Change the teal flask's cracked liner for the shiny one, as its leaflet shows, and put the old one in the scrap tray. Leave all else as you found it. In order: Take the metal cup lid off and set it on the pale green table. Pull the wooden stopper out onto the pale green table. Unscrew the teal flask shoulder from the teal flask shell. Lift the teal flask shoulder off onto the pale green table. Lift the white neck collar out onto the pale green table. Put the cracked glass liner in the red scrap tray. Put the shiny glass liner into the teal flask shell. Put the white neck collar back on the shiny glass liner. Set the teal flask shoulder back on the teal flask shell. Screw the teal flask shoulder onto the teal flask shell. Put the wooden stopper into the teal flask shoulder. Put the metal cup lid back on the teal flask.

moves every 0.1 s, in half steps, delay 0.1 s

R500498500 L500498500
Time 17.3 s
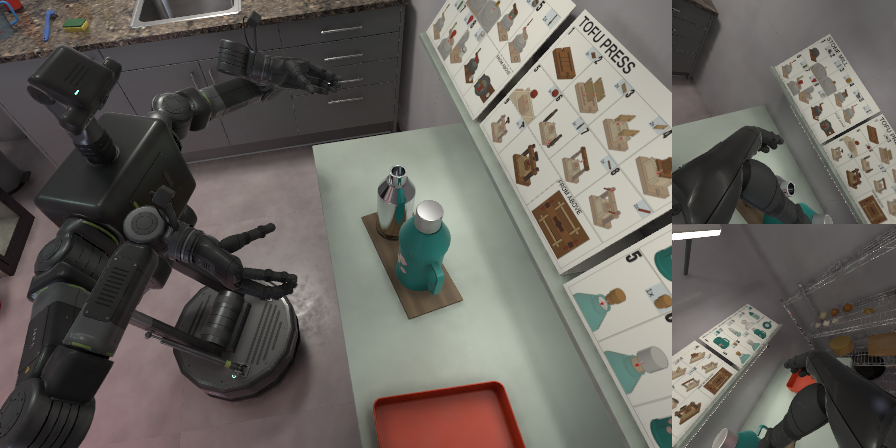C555 R466647341588532536538501408096t515488623i521606624m504606625r487607622l472604602e388648276 L485647457578520441450463421096t515512623i521394624m504394625r487393622l472396602e436684518

R498492500e504506500 L498492500e507502489
R498478500e512508501 L498478500e515502476
R498462498e516502502 L498462498e518492468
R500448498e517490504 L500448498e513472474
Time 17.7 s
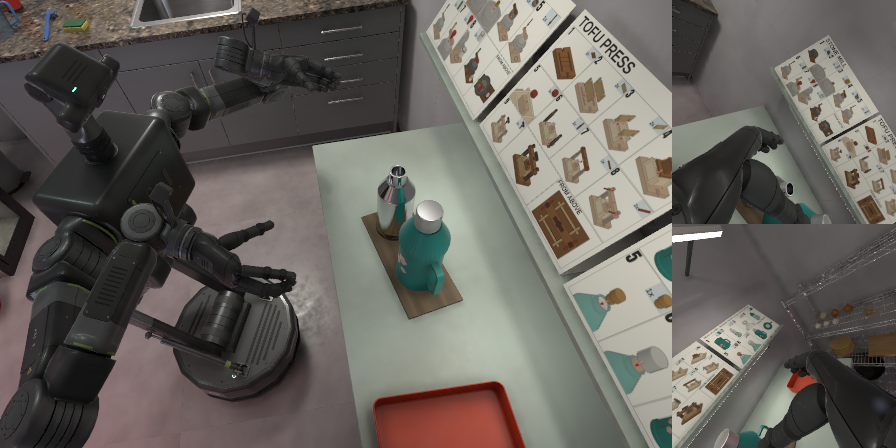C555 R466643341587532537538501408096t515488623i521606624m504606625r487607622l472604602e390648277 L484643458578520441450463421096t515512623i521394624m504394625r487393622l472396602e439684514

R500442498e515482506 L500440498e510456483
R500444500e513480507 L500444500e505452489
R500452500e511478505 L500452500e501458494
R500458500e511480505 L500458500e498462496
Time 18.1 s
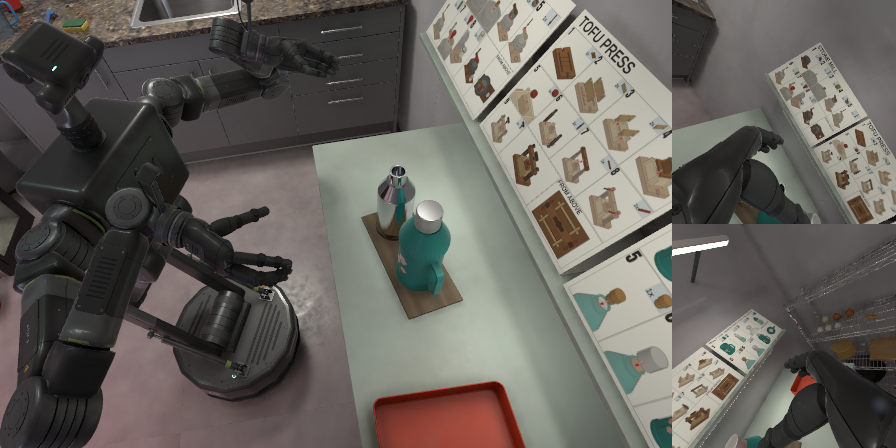C555 R466633341587532537538501408096t515488623i521606624m504606625r487607622l472604602e393644278 L485632457578520441450463421096t515512623i521394624m504394625r487393622l472396602e440675511

R500464500e508482503 L500462500e494464501
R500474500e508490503 L500472498e490472503
Re509502505
hold
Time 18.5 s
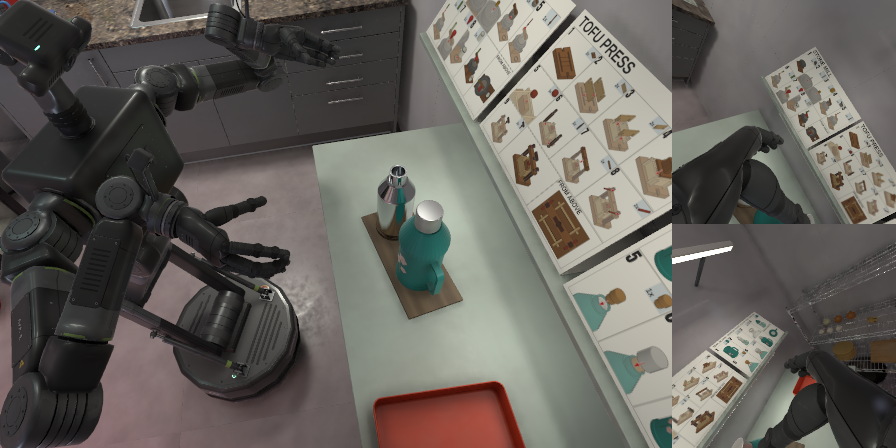C555 R467628341587532536538501408096t515488623i521606624m504606625r487607622l472604602e394642279 L485627457578520441450463421096t515512623i521394624m504394625r487393622l472396602e439670512

L498500500
hold
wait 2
Lr500501500
Li501500500m501500500r500518501l500505503
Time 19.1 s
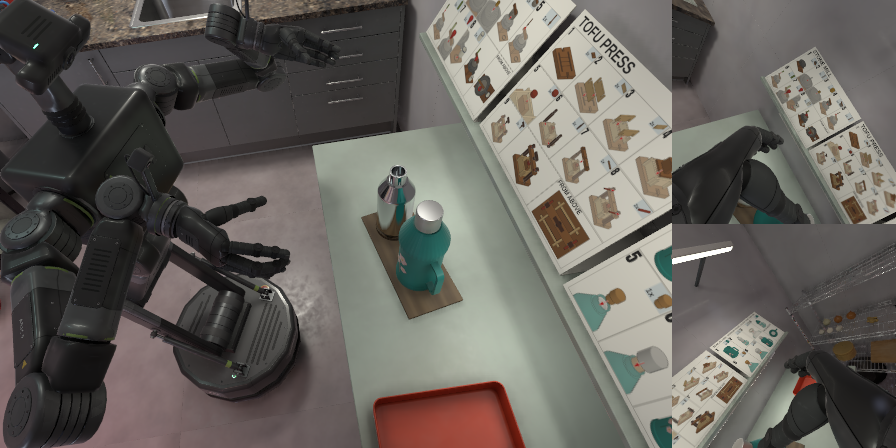C555 R467628341587532536538501408096t515488623i521606624m504606625r487607622l472604602e395643279 L485627457578520441450463421096t515512623i521394624m504394625r487393622l472396602e439670512

Li502500500r501547490l503533506
Li502500500m502500500r502562461l507560489
Lr502543450l507556460
Lr501516458l502528455
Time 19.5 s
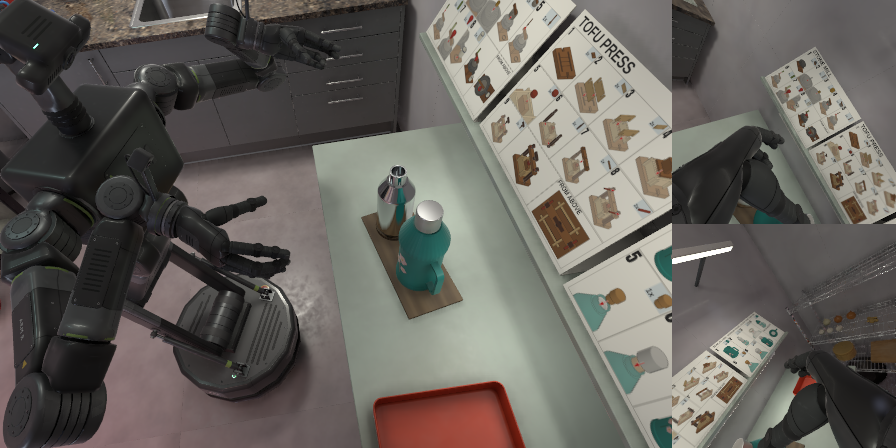C555 R467628341587532536538501408096t515488623i521606624m504606625r487607622l472604602e395643279 L485627457578520441450463421096t515512623i523395624m506394625r489453597l477446601e439670512

Lr501502481
Ll501500492
Lr500500498l501500498
Rr500499500 Lr500500499l501500498
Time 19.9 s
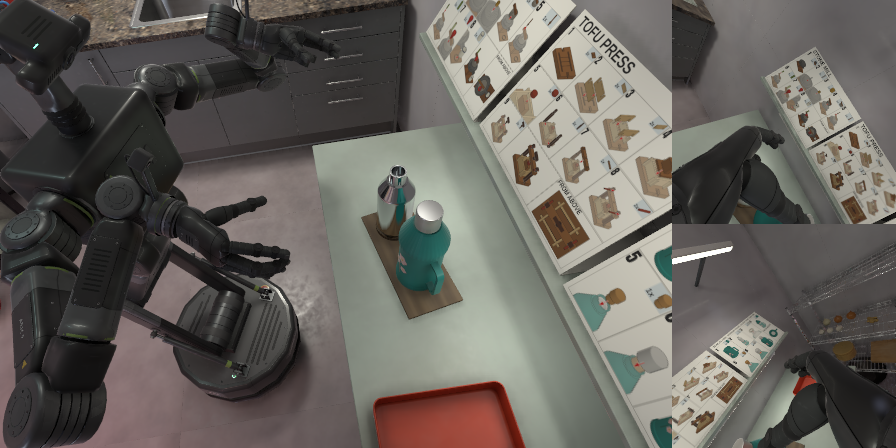C555 R467628341587532536538501408096t515488623i521606624m504606625r487607622l472604602e395643279 L485627457578520441450463421096t515512623i523394624m506394625r490460567l479462563e439670512

Ri501500500m501500500r500482501l500495503 Ll500499497
Ri502500500r501452490l503467506 Ll500500498
Ri502500500m502500500r502438461l507440489
Rr502457450l507444460
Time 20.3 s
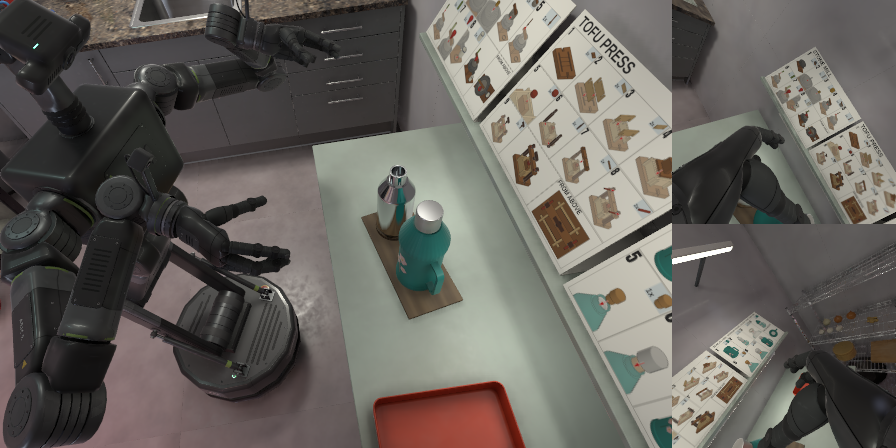C555 R467628341587532536538501408096t515488623i523605624m505606625r488556609l476567607e395643279 L485627457578520441450463421096t515512623i523394624m506394625r490460566l479461560e439670512

Rl502472455
Rr501498481
Rl500502491
Rr500500495l501500496
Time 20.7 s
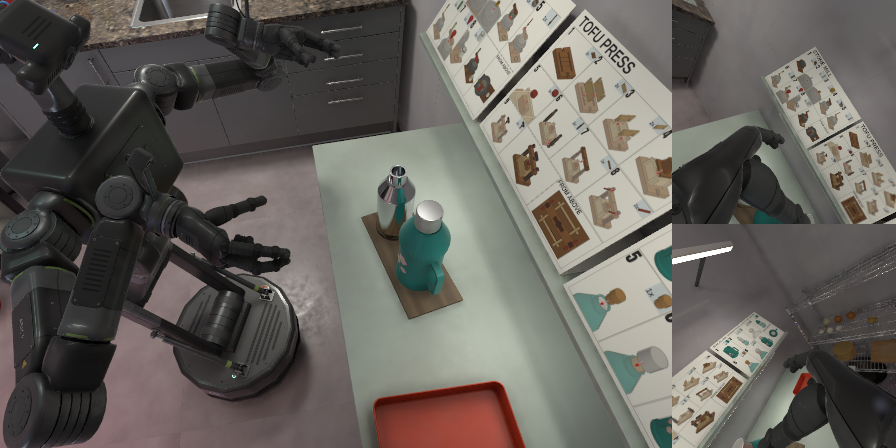C555 R467628341587532536538501408096t515488623i523606624m506606625r490540568l478539563e395643279 L485627457578520441450463421096t515512623i523394624m506394625r490460566l479461560e439670512

B505497501
B514490502
B525482503
B535476504
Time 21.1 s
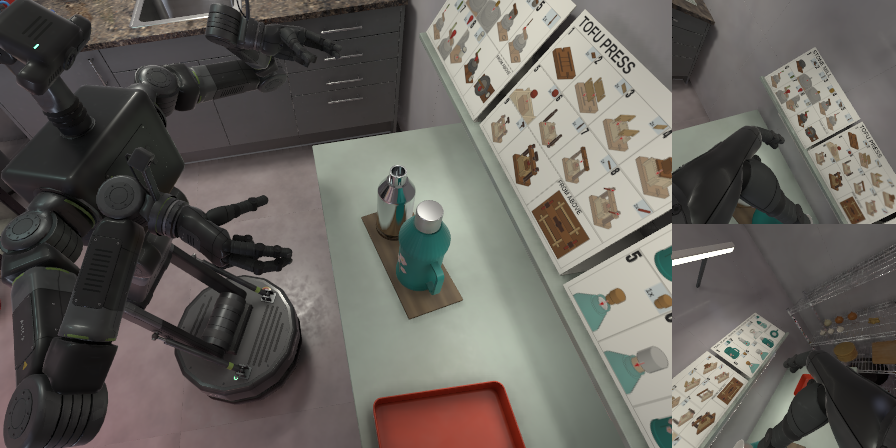C555 R470627339587532537539500408096t515488623i523606624m506606625r490540566l479539560e400643274 L487627455579519441451463421096t515512623i523394624m506394625r490460566l479461560e443670507

B544471505
B550466506
B552465506
B553464506
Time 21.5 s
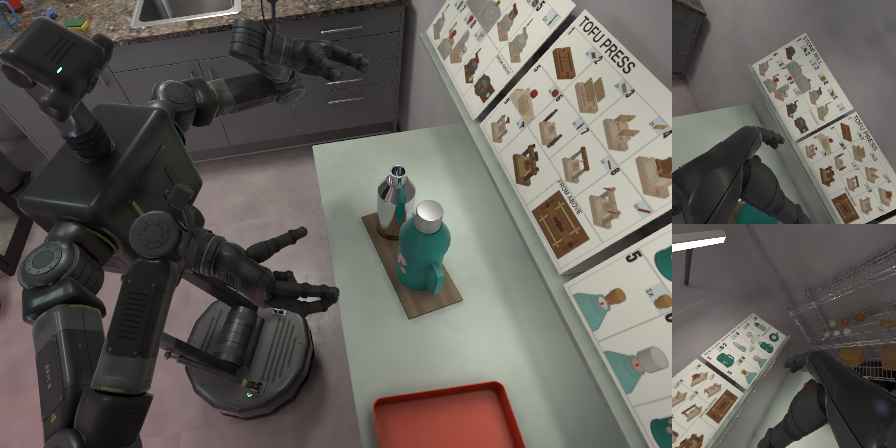C555 R490628320587532538540501408096t515488623i523606624m506606625r490540566l479539560e419643256 L506627437580520443452463420096t515512623i523394624m506394625r490460566l479461560e458670490

B550466506
B545469506
B538474505
B530480503
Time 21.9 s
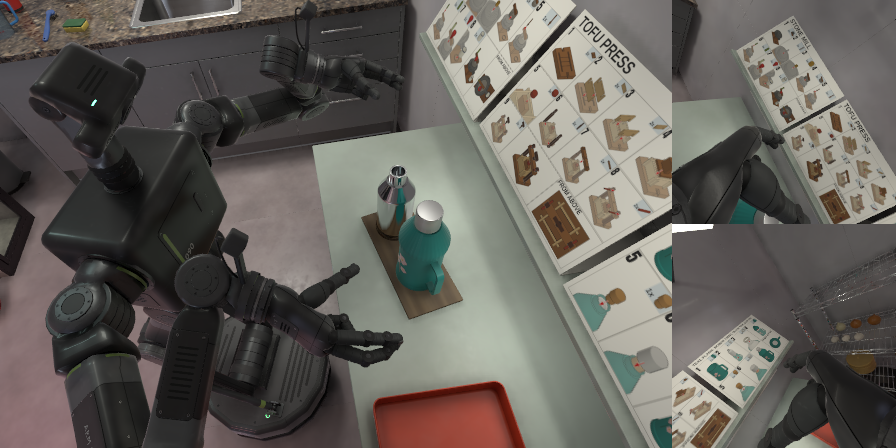C555 R508628304586532540542501409096t515488623i523606624m506606625r490540566l479539560e438643240 L522627421581520444453464419096t515512623i523394624m506394625r490460566l479461560e473670475

B519487502
B508494501
hold
hold
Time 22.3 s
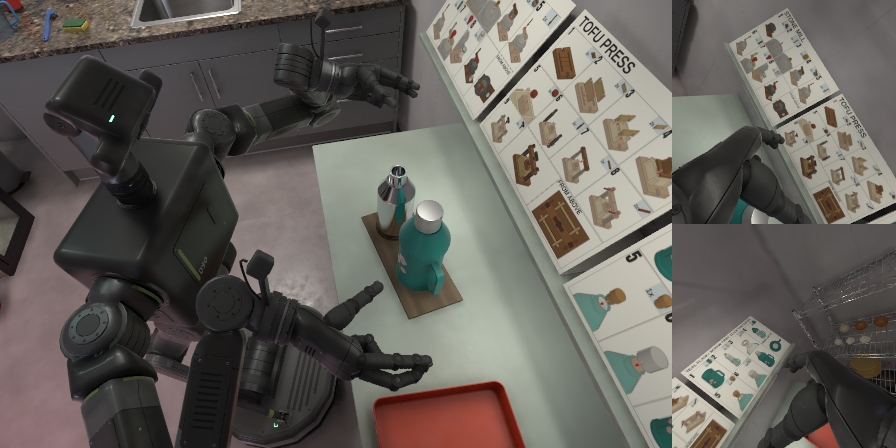C555 R512628301586532540542501409096t515488623i523606624m506606625r490540566l479539560e443642236 L525627418581520445454464419096t515512623i523394624m506394625r490460566l479461560e477670471

hold
hold
hold
hold
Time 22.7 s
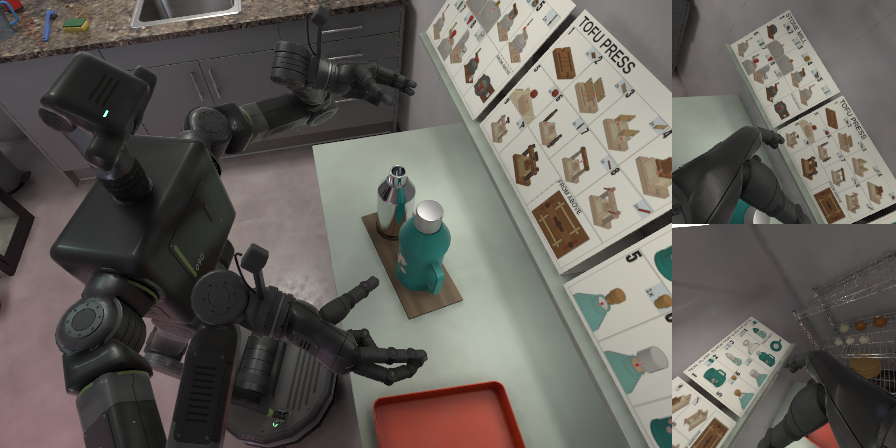C555 R512628301586532540542501409096t515488623i523606624m506606625r490540566l479539560e443643236 L525627418581520445454463419096t515512623i523394624m506394625r490460566l479461560e477670471

hold
hold
E501500
E516502
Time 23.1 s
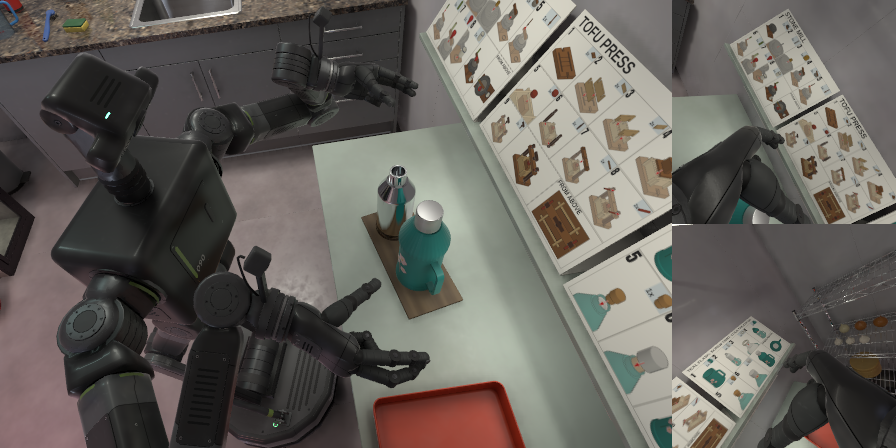C555 R512628301586532540542501409096t515488623i523606624m506606625r490540566l479539560e443643236 L525627418581520445454463419096t515512623i523394624m506394625r490460566l479461560e477670470

E542506
E567509
E574510
E558508
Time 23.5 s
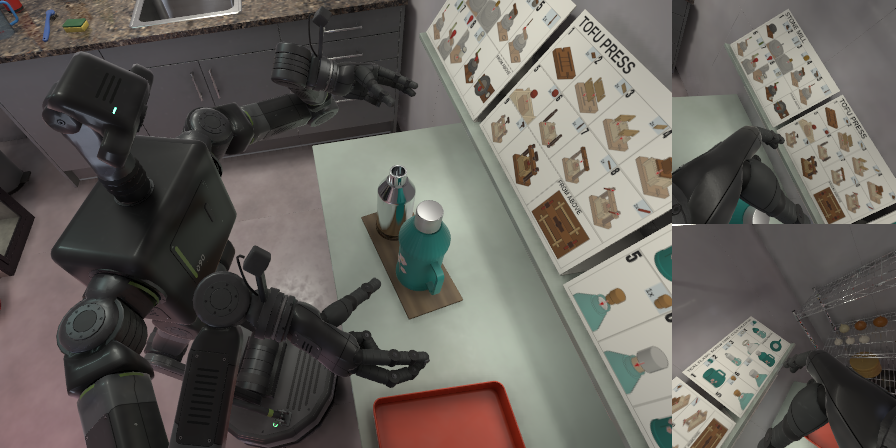C555 R512628301586532540542501409096t515488623i523606624m506606625r490540566l479539560e443643236 L525627418581520445454463419096t515512623i523394624m506394625r490460566l479461560e477670470

hold
hold
hold
hold
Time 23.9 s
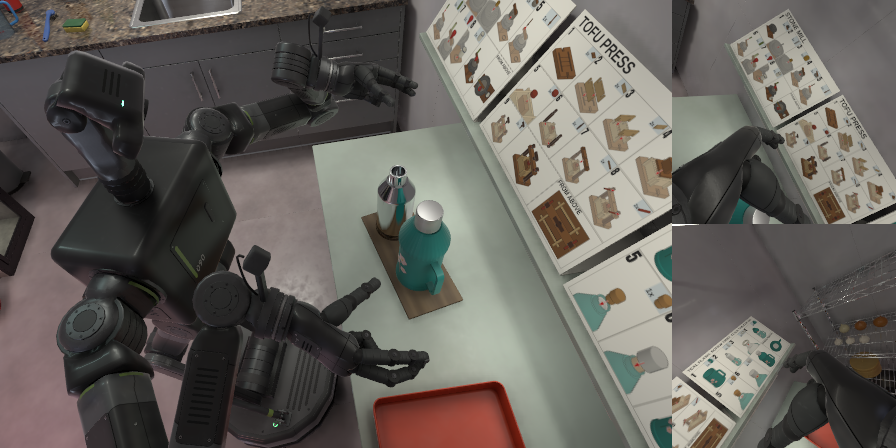C555 R512628301586532540542501409096t515488623i523606624m506606625r490540566l479539560e443643236 L525627418581520445454463419096t515512623i523394624m506394625r490460566l479461560e477670470

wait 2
R507516506498492501500t500501500i500497501m500499500 L504510493510510503500t500499500i500503501m500501500e483494518
R519536515495484503500t500506501i500490501m500493500 L510522486519518505500t500494501i500510501m500507500e468488535
R530558527491474504500t500512501i500486501m500488500 L513530483527524509500t500488501i500514501m500512500e458478547
R536572535488468505500t500514501i501488500m500488500 L513530481527526509500t500490501i501507500m500512500e462476540
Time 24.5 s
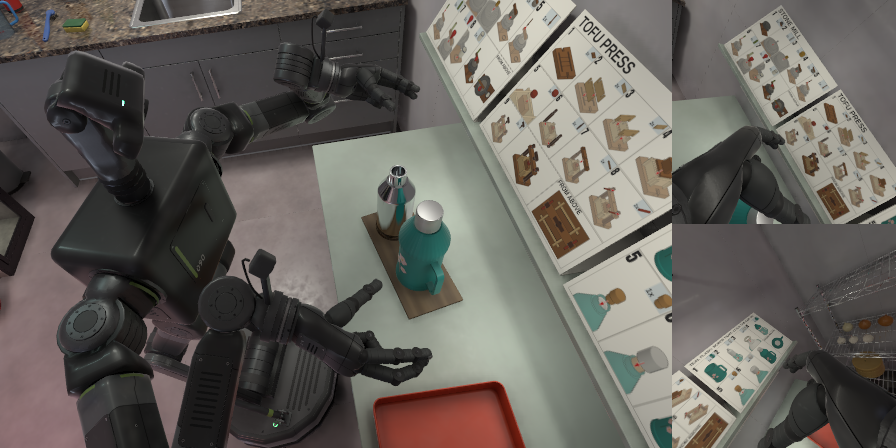C555 R514633304582534545548499413093t515492624i523598626m506602625r490540566l479539560e441646235 L526630416576527441448469420093t515508624i523402626m506398625r490460566l479461560e472668476

R542582536488464507500t500512500i501489500m500488500 L513530481528526510500t500495500i501504500m500505500e474484528
R544584537488462507500t500511500i500489500m500488500 L516532479529526508500t500498500i500499500
R544584537488462505500t500513500i500489500m500488500 L516530479529526508500t500493501i500504500m500503500r500500499l500500499
R544584539488462505500t500511500i500496500m500489500 L516530479529526508500t500497500i500501500m500502500r500500499
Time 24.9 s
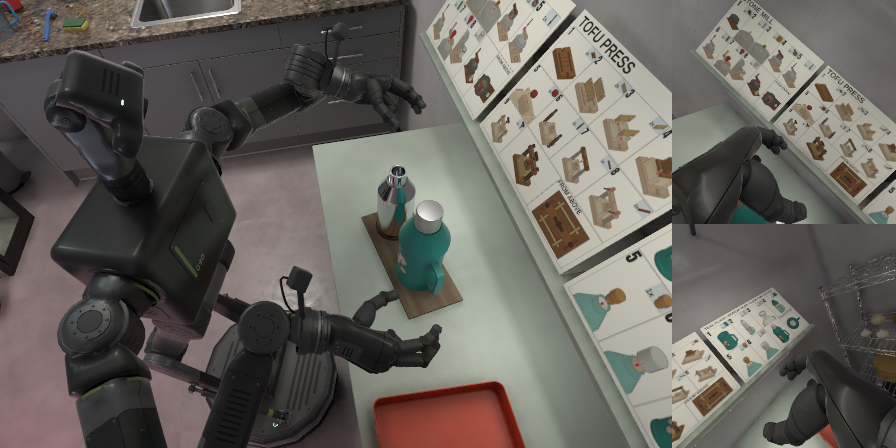C555 R522649312568542561568495427061t515508624i524583626m506586625r490540566l479539560e439654234 L529637412563543435436481426078t515500624i524407626m506406625r490460566l479461560e468666479

R545584539486462505500t500504500i500495500m500495500 L514530479527526509500t500494500i500502500m500503500
R545582539486462507500t500503500i500497500m500496500 L514530479527526509500t500501500i500499500m500501500r500500501l501500500
R545584541488462507500l500500499 L514532479527526507500t500502500r500500501
R545584541488462507500t500511499i499495499m500494499r500501498l500500498 L514532479529526508500m500499500
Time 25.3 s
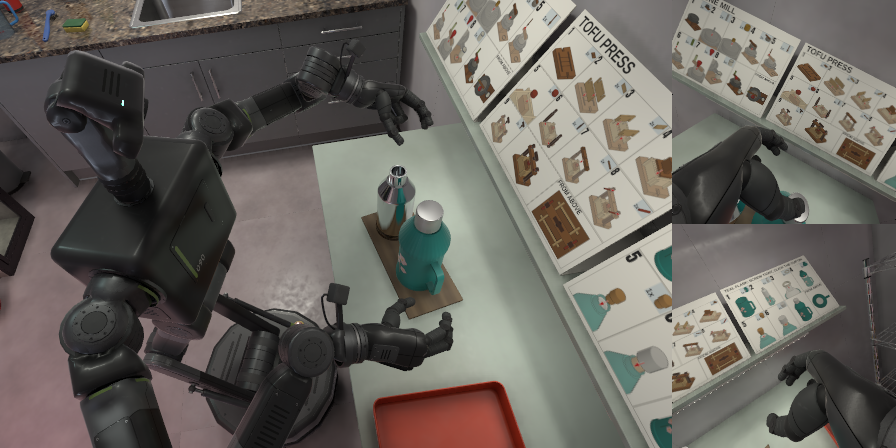C555 R531666320548550571585493448046t515516624i524577626m506577625r490540566l479539560e442659237 L532644408548559435425490435072t515496625i524409626m506409625r490460566l479461559e470666479

R545586541488462505500t500501500i500499500m500499500r500501500l500500499e537504524 L514530477529526508500
R545582541486464505500i500501500m500501500r500500501 L514530477529524508500
R545582541486464507500l500500501 L514530477527524507500
R542580542488464507500 L512530478527524509500
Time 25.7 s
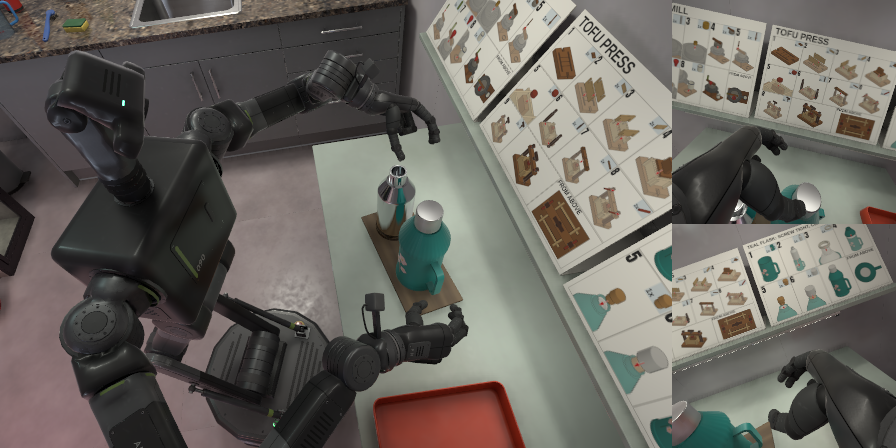C555 R539683329527558576596493471042t515518624i524576625m506576625r490540566l478539559e450659242 L535652404533574441415497448074t515497625i524409626m506408625r490460566l479461559e473666475

R540572538488466505500 L510526480525524509500
R535560532491472504500 L509522484521520506500
R532554527491474504500e547490548 L507522483517516505500
R532556529489474503500e540532552 L505526481512510503500
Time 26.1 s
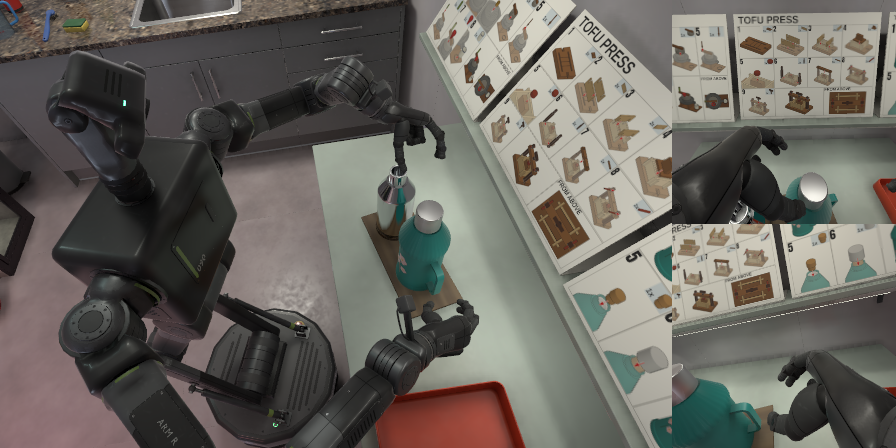C555 R546698336507565576600496494044t515517624i524576625m506576625r490540566l478539560e461654251 L537658401521584450408500461074t515497625i524409626m506408625r490460566l479461559e477665472

R530560535489472503500e535572561 L506532477508506502500
R524564542491474504500e530578566 L509538475
R519566546493476502500 L509540475
R512564549494484500500 L505530481
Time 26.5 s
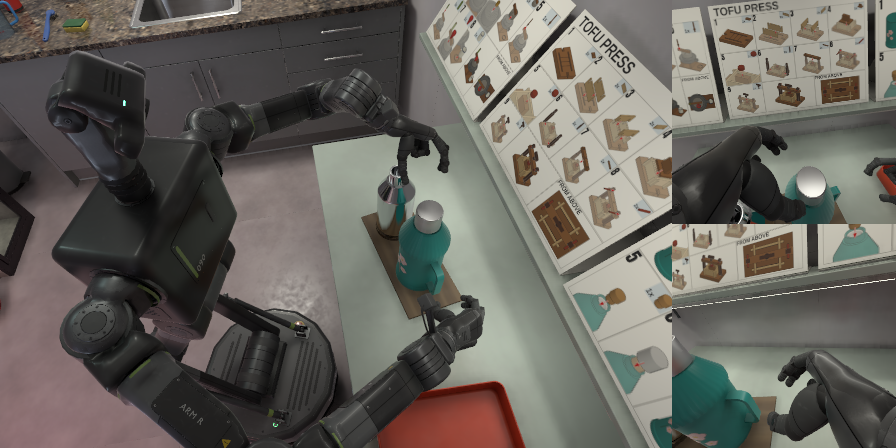C555 R551711343492569572599499512044t515517624i524576625m506576625r490540566l478539560e467668264 L539665397517587453406500465074t515497625i524409626m506408625r490460566l479461559e478668470

R503562551496492501500 L499516489
R496554547498498499500
R493546542
R494530530
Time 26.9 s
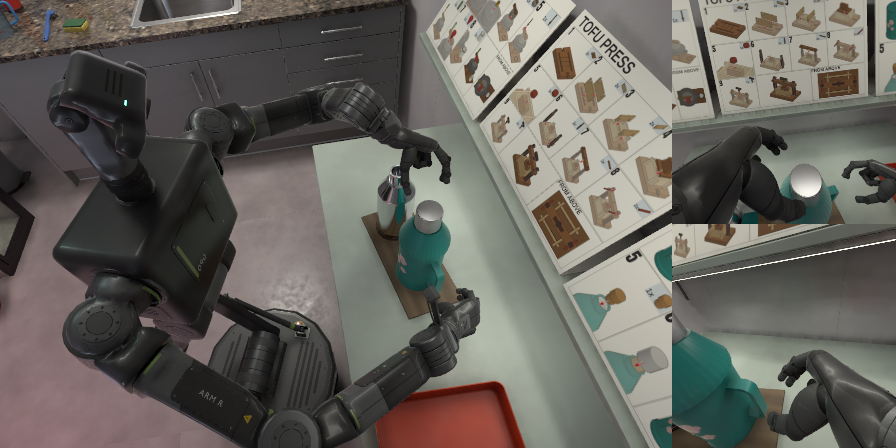C555 R552723353487571569598500518044t515517624i524576625m506576625r490540566l478539560e470675274 L539668395518586453406500465074t515497625i524409626m506408625r490460566l479461559e478670469

R496516515
hold
hold
hold
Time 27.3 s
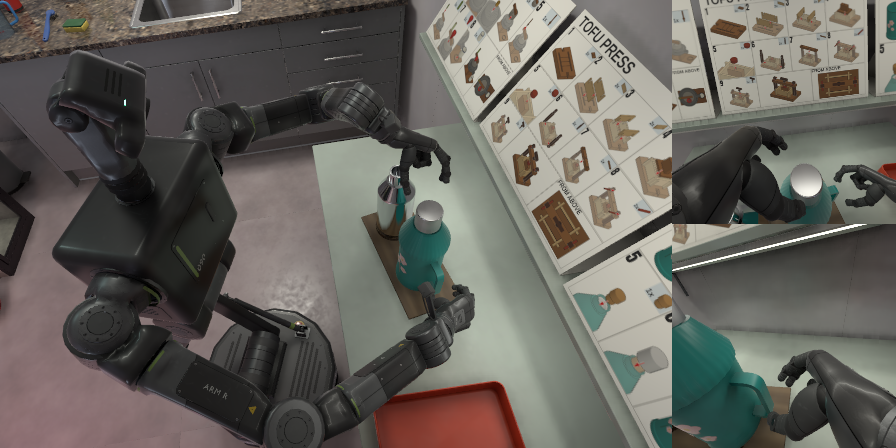C555 R552726356488571569598500518044t515517624i524576625m506576625r490540566l478539560e470676275 L539668395518586453406500465074t515497625i524409626m506408625r490460566l479461559e478670469

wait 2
R497494497 L496496499
R495494497 L497494497
hold
L497496497
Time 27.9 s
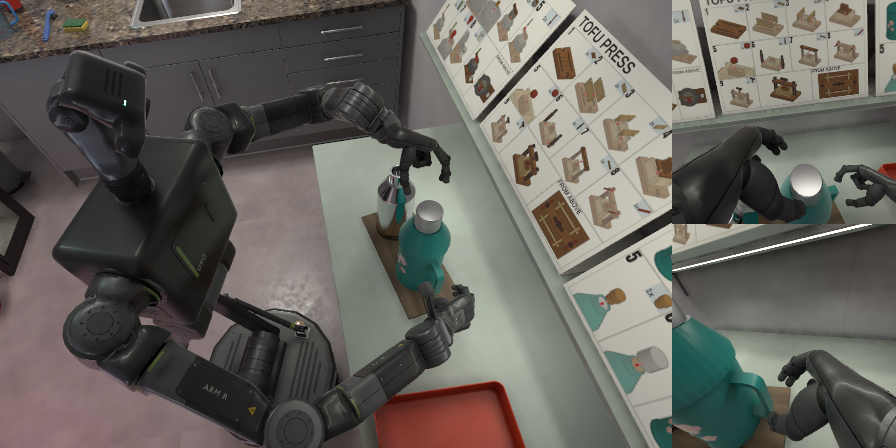C555 R552726356488571569598500518044t515517624i524576625m506576625r490540566l478539560e470675275 L539668395518586453406500465074t515497625i524409626m506408625r490460566l479461559e479669469

hold
hold
R493510511 L499520489
R488524522 L501540482
R486534529 L504554476
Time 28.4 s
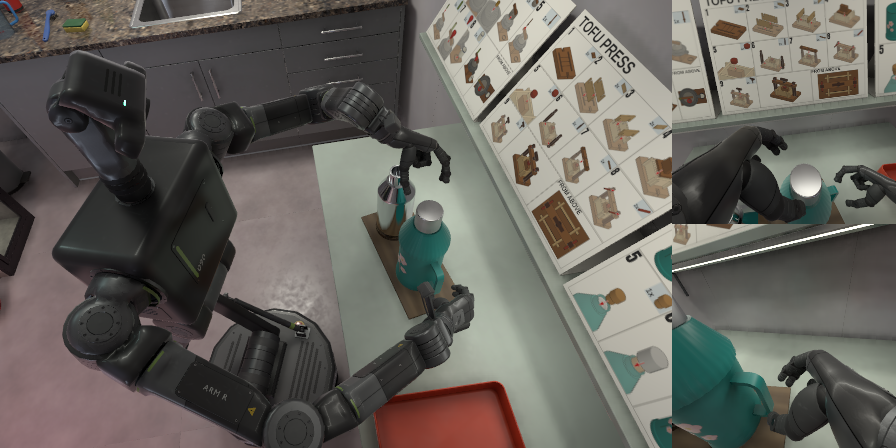C555 R551727357488571569598500518044t515517624i524576625m506576625r490540566l478539560e470677276 L539670394518586453406500465074t515497625i524409626m506408625r490460566l479461559e478671468

R488534530 L506550477
R488532528 L506546477
R491528527 L504540476
R492524523 L504536478
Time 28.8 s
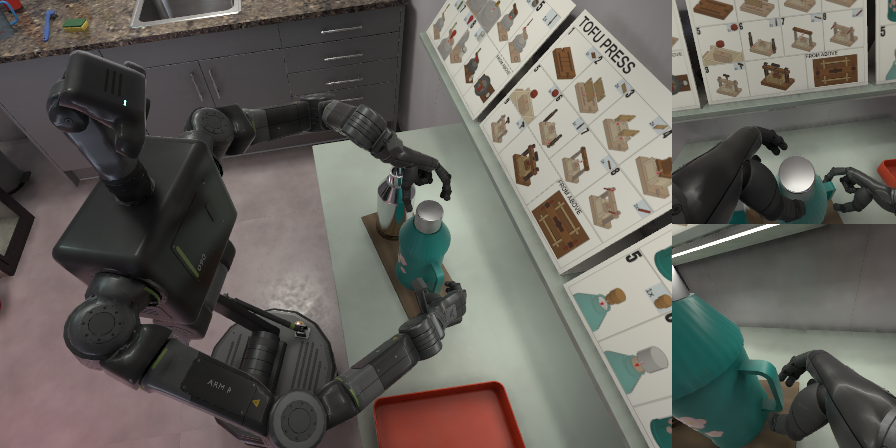C555 R549734363488571569598500518044t515517624i524576625m506576625r490540566l478539560e470680281 L541680390517586453406500465074t515497625i524409626m506408625r490460566l479461559e478676466

R492522521 L503532480e500512492
R494512513 L502520486
hold
hold
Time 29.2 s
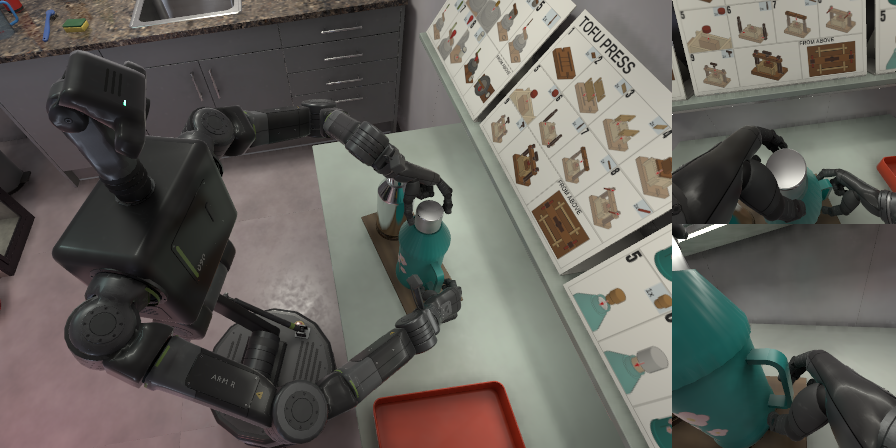C555 R549738367488571569598500518044t515517624i524576625m506576625r490540566l478539560e471682284 L542686387517586453406500465074t515497625i524409626m506408625r490460566l479461559e478678465

hold
hold
Rt500506500i500495500m500495500 Lt500496500i500504500m500505500
hold
Rt500506500i500495500m500495500 Li500504500m500505500
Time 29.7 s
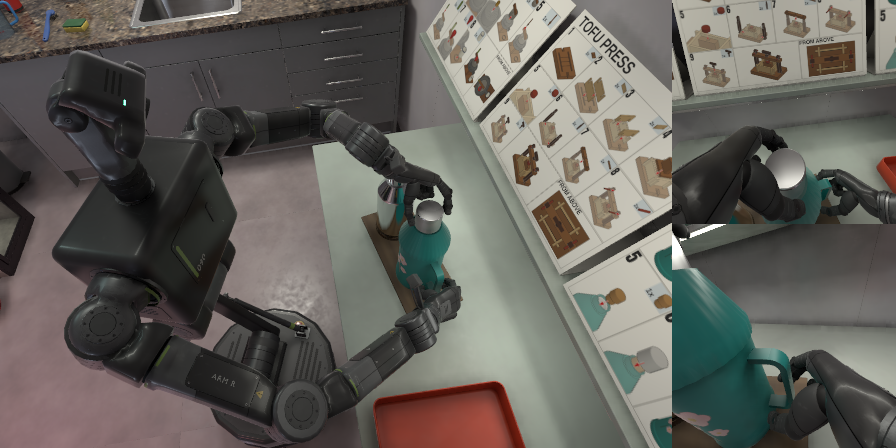C555 R549738367488571569598500518036t515521625i524573625m506573625r490540566l478539560e471682284 L542686387518586453406500465068t515495625i524412626m506412625r490460566l479461559e478678465

Rt500505500i500495500m500495500 Lt500496500i500504500m500505500
Rt500504500i500495500m500495500 Li500504500m500505500
Rt500504500i500495500m500495500 Lt500497500i500504500m500505500
Rt500504500i500495500m500495500 Lt500497500i500504500m500499500
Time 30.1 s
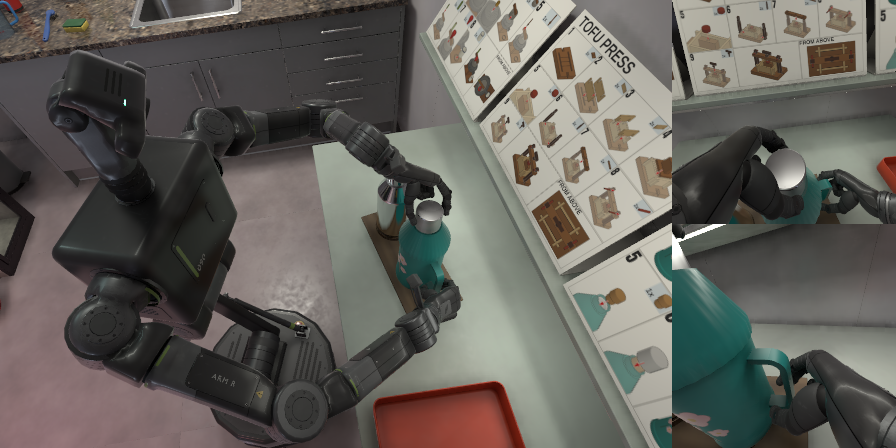C555 R549738367488571569598500518025t515527625i524567625m506567625r490540566l478539560e471682284 L542686387518586453406500465060t515491625i524416626m506416625r490460566l479461559e478678465

Rt500505500i500495500m500495500 Lt500496500i500505500m500499500
Rt500505500i500495500m500495500 Li500500499
Rt500505500i500495500m500495500 Lt500490499i499505499m500506499r500500499l500500499
Rt500505500i500495500m500495500 Lt501479497i499512499m500512498r500500497l500500498
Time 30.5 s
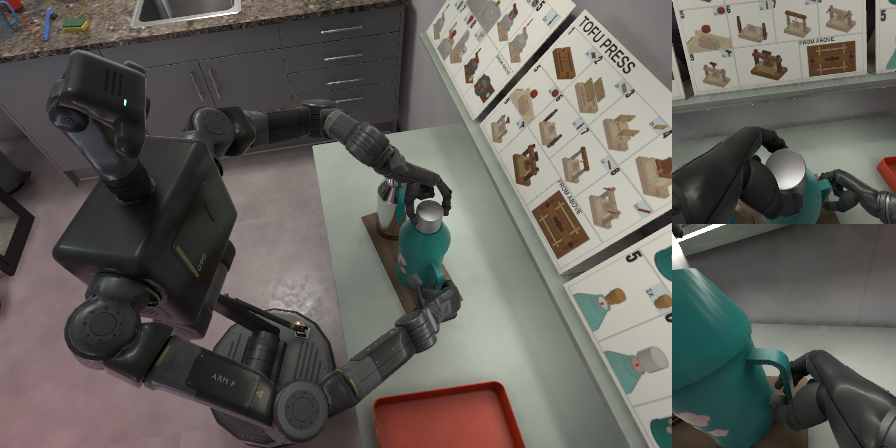C555 R549738367488571569598500518013t515532625i524560626m506561625r490540566l478539560e471682284 L542686387518586453406500465058t515489625i524417625m506415625r490460566l479461559e478678465

Rt500505500i500494500m500495500 Lt502469494i499517498m500517496l501500497
Rt500505500i500494500m500495500 Lr500500497
Rt500505500i500494500m500495500 Lt502468493i498519497m500518496r500500497l501500497
Rt500505500i500495500m500495500 Li498518498r500500497
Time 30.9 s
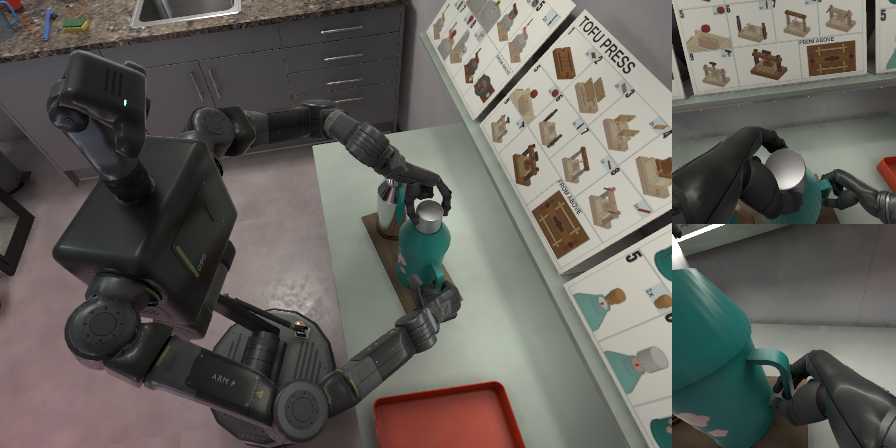C555 R549738367488571569598500518001t516538625i524554626m506555626r490540566l478539560e471682284 L542686387518586453406500465055t515488624i524419625m506417625r490460562l479461556e478678465

Rt500503499i500498499m500499499 Lr500500497l500500498
R496502499t500509497i499494498m500495498r500500499l501500499 L496490499r500500497l500500498
R496508499t501519492i497490495m499490495r500500497l501500497 L496480499
R497510497t502522491i497490495m499489495 L498466499r500499498l500499498
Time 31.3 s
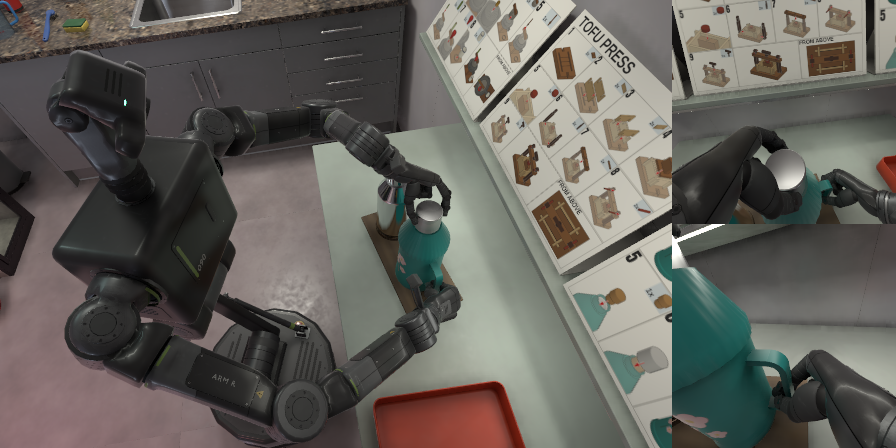C555 R549739367488571569598500518000t514542624i523548625m506551624r490540565l479539558e470682284 L542684387518586453406500465055t515488625i524419625m506417625r490460559l479461553e478678465

Rt502512496i499495498m500495498r500500497l501501497 L496460499
Rt504521491i498492496m500491495r500500497l501501497 L499456498
R497500497t505529485i496488494m499487493r500500497 L499454498r499499499l500499499
R497498497r500500497l500500498 L499462498
